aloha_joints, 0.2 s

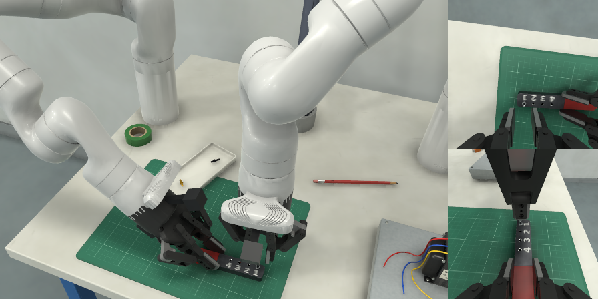R joints -34 70 -55 120 22 6 72, 442 -88 27, 4 74 -67, 100 -5 0, 24. L joints 22 46 -31 91 29 50 116, 443 -2 70, 0 0 -100, 0 -100 0, 22. Camera 835 45 619, -73 -20 -66, -26 97 0
[0.392, 0.809, -0.540, 1.596, 0.508, 0.879, 2.020, 0.26, -0.596, 1.229, -0.952, 2.091, 0.381, 0.113, 1.256, 0.29]

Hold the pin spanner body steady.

[0.392, 0.809, -0.540, 1.596, 0.508, 0.879, 2.020, 0.26, -0.596, 1.229, -0.952, 2.093, 0.381, 0.113, 1.256, 0.00]
